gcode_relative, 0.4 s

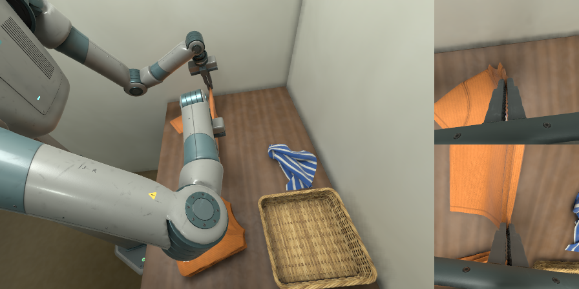R 492 -79 149, 10 -2 -100, 97 -20 10, 4. L 579 346 153, 14 18 -97, 97 -20 10, 5. Base. Camera 457 -519 764, 7 61 -79, 96 -27 -12

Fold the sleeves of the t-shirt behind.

T1 G91 G1 X29.8 Y-6.7 Z-31.4 A0.5 B3.3 C0.0 S6.0
T2 G91 G1 X30.8 Y-5.9 Z-32.4 A0.8 B3.4 C0.1 S6.4
